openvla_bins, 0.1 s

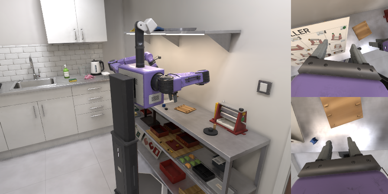R 246 25 1644, 20 87 45, 56 28 -78, 50. L 145 -227 1828, 59 75 29, 5 33 -94, 72. Base. Camera 691, -2 -94 -33

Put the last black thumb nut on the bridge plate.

120 135 137 123 129 137 135 128 128 128 128 128 128 196 128 128 128
